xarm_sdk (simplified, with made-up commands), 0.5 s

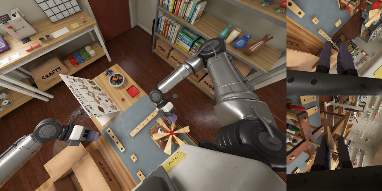R 175 -219 265, -91 -7 -41, -37 -28 88, 16. L 334 165 331, -52 -47 -71, -36 -63 69, 16. Base. Head -35 68. Camera 207 -33 833, 31 -22 -93, -57 -82 0
right.set_servo_cartesian([175.5, -219.0, 265.0, 114.7, 13.1, -79.7])
right.set_gripper_position(146)
left.set_servo_cartesian([333.8, 165.0, 331.5, 136.0, 9.4, -38.5])
left.set_gripper_position(146)
base.move(0.0, 0.0, 0.0)
head.move(-35.0, 67.9)

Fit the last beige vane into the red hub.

right.set_servo_cartesian([211.5, -218.3, 280.9, 114.7, 13.1, -79.7])
left.set_servo_cartesian([333.6, 165.1, 331.7, 136.0, 9.4, -38.5])
base.move(0.0, 0.1, 0.0)
